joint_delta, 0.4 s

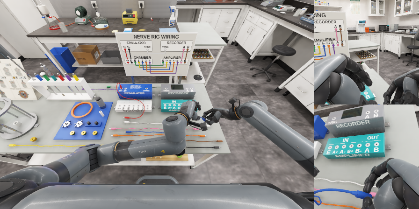R joints -14 67 -3 123 85 -61 52, 423 -264 127, -32 72 -62, 84 -8 -53, 0, tips 17 35 107, 25 56 109, 6 45 64, -14 42 56. L joints 27 16 -71 115 -19 -63 98, 425 -201 211, 18 -64 -75, -96 6 -28, 27, tips 17 -25 124, 25 -69 124, 6 -69 125, -13 -40 67. Torso joints 714. Base. Head 0 52. Camera 125 0 662, 62 0 -79, 0 -100 0

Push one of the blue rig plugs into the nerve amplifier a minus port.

R506494500496515495499500t502509497i499490494m500500500r500500501 L490452477409453541534499t500500500i500500500m500500500r500500500 B500500500
